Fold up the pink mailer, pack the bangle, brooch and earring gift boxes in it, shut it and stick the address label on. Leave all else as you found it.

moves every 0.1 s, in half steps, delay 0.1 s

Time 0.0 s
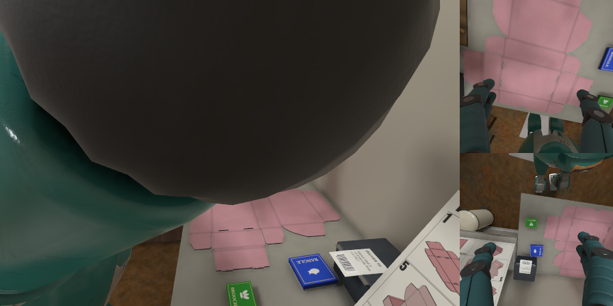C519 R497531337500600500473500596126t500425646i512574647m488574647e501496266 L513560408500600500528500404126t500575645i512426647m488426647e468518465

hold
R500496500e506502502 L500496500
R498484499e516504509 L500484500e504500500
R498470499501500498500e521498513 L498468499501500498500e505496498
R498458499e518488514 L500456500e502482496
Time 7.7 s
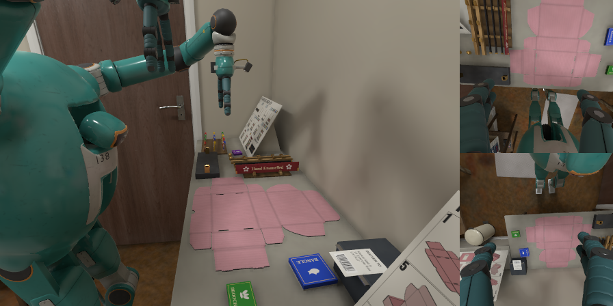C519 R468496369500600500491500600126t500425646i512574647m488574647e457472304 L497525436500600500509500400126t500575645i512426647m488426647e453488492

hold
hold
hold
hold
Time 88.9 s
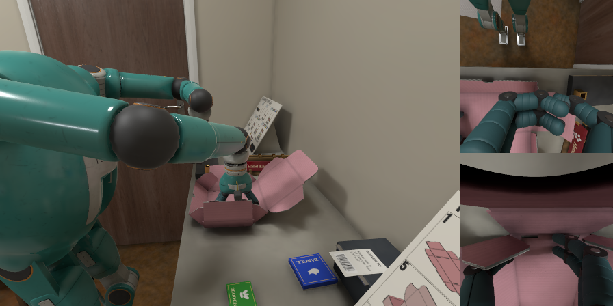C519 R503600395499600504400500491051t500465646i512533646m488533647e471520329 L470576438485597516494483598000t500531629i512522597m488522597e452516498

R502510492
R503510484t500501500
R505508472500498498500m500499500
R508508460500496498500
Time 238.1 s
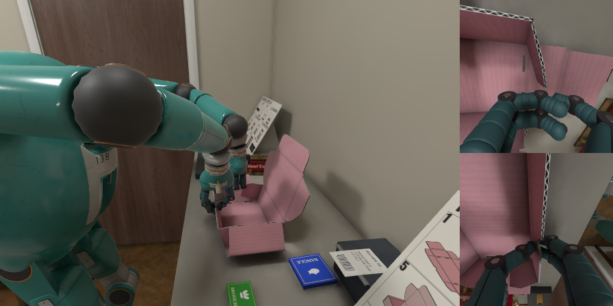C519 R489593399494595531402500481000t500493644i512506646m488506646e470508316 L507594426503599516483485597000t500531629i512521597m488522593e460521474

L482480499467500510500
L482490495467502510500
R498510498 L482494493468502508500
L480496493466500508500
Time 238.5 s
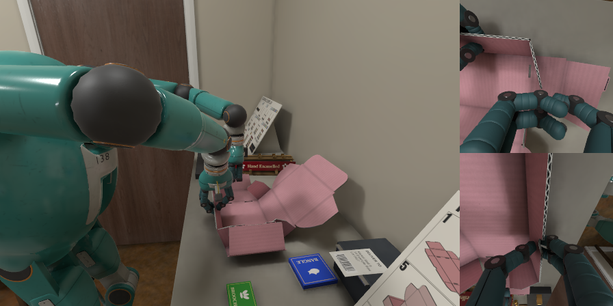C519 R489594399494595531402500481000t500493644i512506646m488507646e470508316 L503589425497600493484506599000t500531629i512521597m488521593e457522484

L476500495465500510500
L474506495467500510500
L476514495480500505500
L482520497492500502500
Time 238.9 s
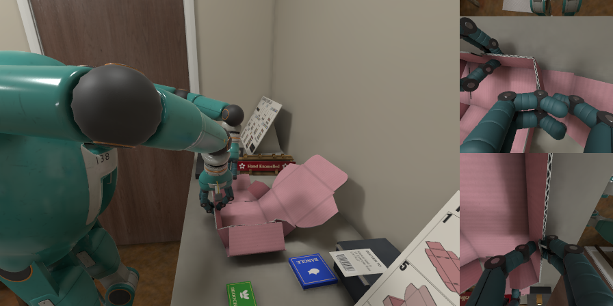C519 R489594399494595531402500481000t500493644i512506646m488507646e470508316 L497589423491595470483529594000t500531629i512521597m488521593e452527494

L490516498
hold
hold
hold
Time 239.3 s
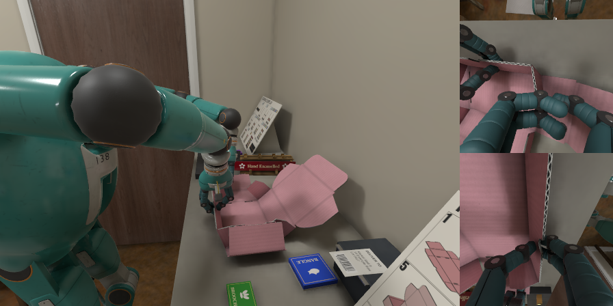C519 R489594399494595531402500481000t500493644i512506646m488507646e470508316 L496591423491594468483530594000t500531629i512521597m488521593e451529496

hold
hold
L498502502
hold
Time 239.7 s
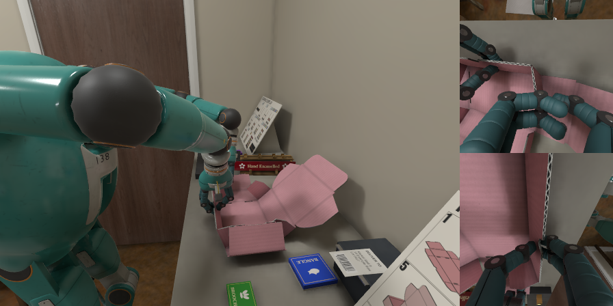C519 R488594399494595531402500481000t500493644i512506646m488507646e470508316 L495591423491594468483530594000t500531629i512521597m488521593e451529496

hold
Rm500474484
hold
L500500498498500502500
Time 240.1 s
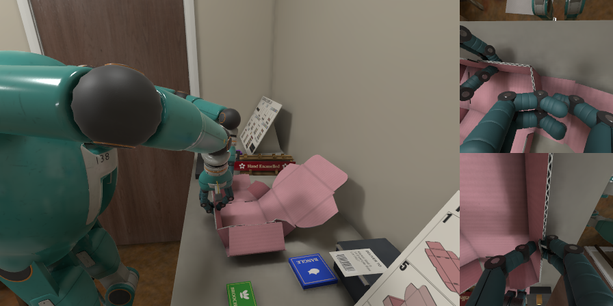C519 R488594399494595531402500481000t500493644i512506646m488507646e470508316 L495591423491594468483530594000t500531629i512521597m488521593e450529496

L501498486496504504500
L501494476492510506500
L505492470488516505500e511500477
L507494470486522501500
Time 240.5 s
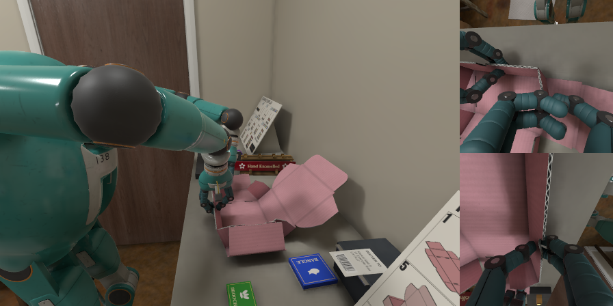C519 R488594399494595531402500481000t500493644i512506646m488507646e470508316 L495590419486592464487534593000t500531629i512521597m488521593e451530494

L505496470486524499500
L501498470486526501500
L497498470488526501500
L493500470488524501500
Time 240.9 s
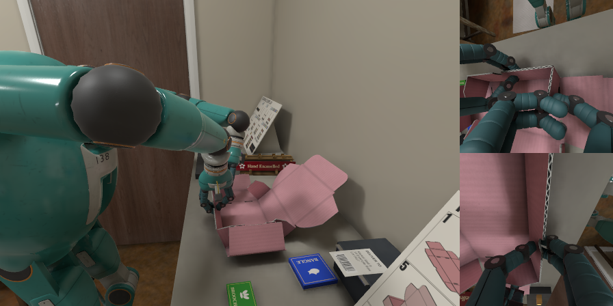C519 R488594399494595531402500481000t500493644i512506646m488507646e470508316 L496589413478588458504543590000t500531629i512521597m488521593e453531488

L489502469486524503500
L483504473486526505500
L479504477488526505500
L477506479488524505500
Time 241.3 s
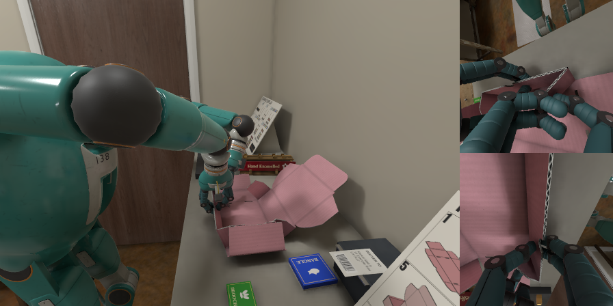C519 R488594399494595531402500481000t500493644i512506646m488507646e470508316 L492589407468583455519552583000t500531629i512521597m488521593e455534482

L475508483490522504500
L475508489492520504500
Rt500522488m500473483 L474506491494518504500
L474508493494514504500
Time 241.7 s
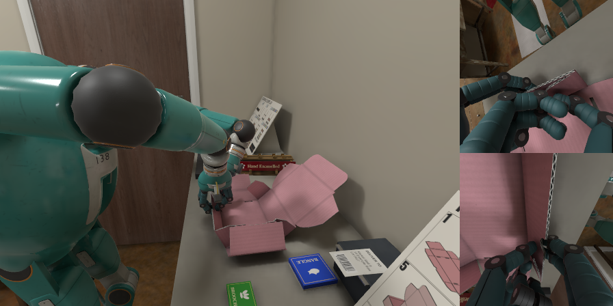C519 R488594399494595530402500481000t500494643i512506647m488509647e470508316 L487590404459579455531558575000t500532629i512521597m488521593e455537478

Rt500520489m500469481 L480508495496508504500
L484510495
L486508495
Rt500519490m500467480
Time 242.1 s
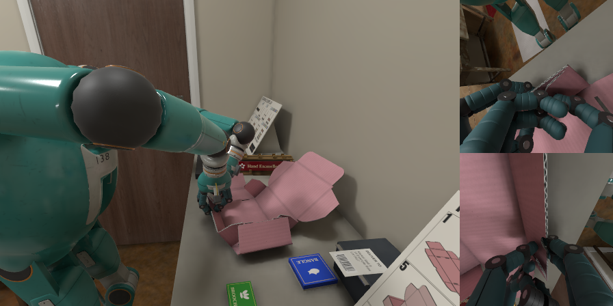C519 R487595398493595530402499480000t500495643i512506647m488511647e470508316 L485591403456578456535560572000t500532628i512521597m488521593e455538477

hold
L490508496
L492506496502498502500
L500502500504488500500
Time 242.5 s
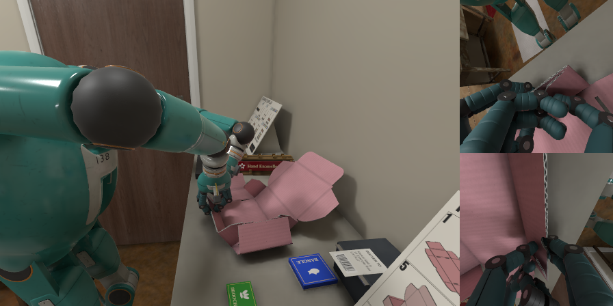C519 R487595398493595530402499480000t500495643i512506647m488511647e470509316 L485591403456578456535560572000t500532628i512521597m488521593e455538477

Rt500518491m500466479 L508496506506476498500
L515492513510470496500e496486534
L521492519512470497500
L523492523514472495500
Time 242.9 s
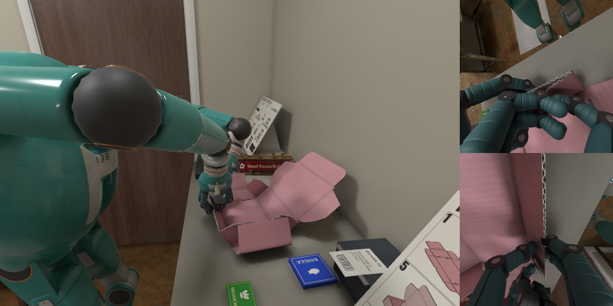C519 R488594399494595531402500481000t500494644i512505647m488509647e470508316 L488589405465582455524554580000t500531629i512521597m488521593e454536481

L519496527516474495500
L515496531516476497500
L512498533516476497500
L508502538520474497500
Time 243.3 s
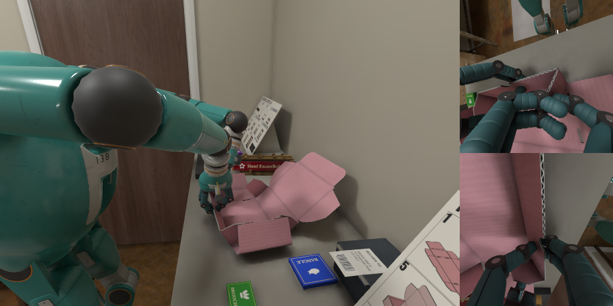C519 R488594399494595531402500481000t500493644i512505647m488509647e470508316 L492588411476588459509544589000t500531629i512521597m488521593e454532487

L502500542522474497500
L510472537518482497500
L525446529516490495500
L537458524520490491500
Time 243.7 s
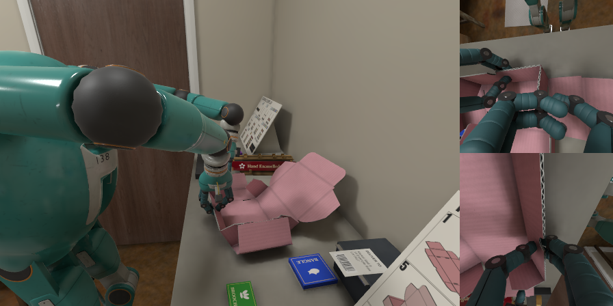C519 R488594399494595531402500481000t500493644i512505647m488509647e470508316 L494584420484594469495531595000t500531629i512521597m488521593e453527493

L543486522529488489500e519460475
L545502520531488487500e522466465
L545504520531486485500
L545504518531486485500
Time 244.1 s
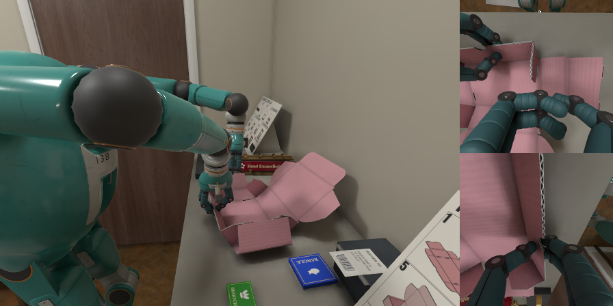C519 R488594399494595531402500481000t500493644i512505647m488509647e470508316 L504581425495599488488512599000t500531629i512521597m488521593e457519488

L547504520533486486500
L549504520533488486500
L553508521531488485500
L567516523523490487500
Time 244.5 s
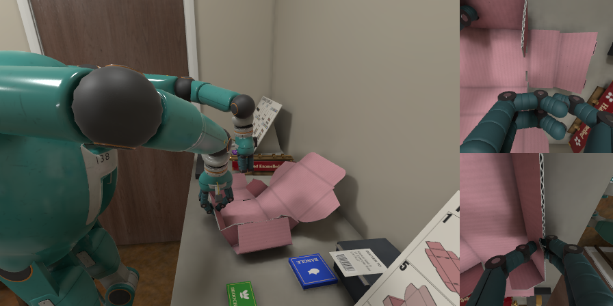C519 R488594399494595531402500481000t500493644i512505647m488509647e470508316 L514582430505599511478490597000t500531629i512521597m488521593e460515479

L579522524515494489500
L571520519508498492500
Ri500477487m500467478 L549514512
L526508505500500496500
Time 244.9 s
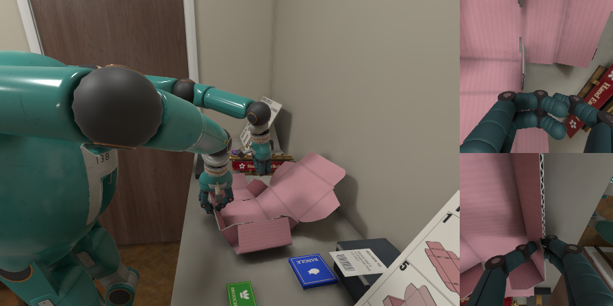C519 R488594399494595531402500481000t500493644i512505647m488509647e470508316 L529586435510597522473482595000t500531629i512521597m488521593e462517465

hold
hold
L500502500
hold
